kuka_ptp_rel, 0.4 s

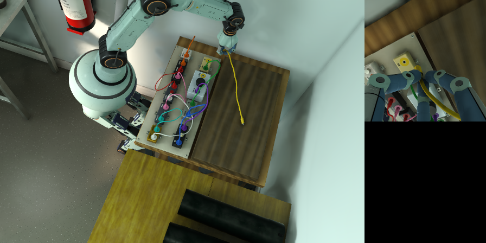R joints -27 13 95 -4 60 85, 423 222 946, 1 4 -100, 55 -84 -3, 5, tips 0 -15 144, 7 4 147, -7 0 144. Torso joints 156. Base. Camera 441 -784 2196, -7 43 -90, 95 31 8

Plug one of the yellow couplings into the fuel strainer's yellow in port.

PTP_REL {A1 -2.60, A2 -1.28, A3 9.77, A4 -1.50, A5 -7.71, A6 3.57}
GRIP(0.9)
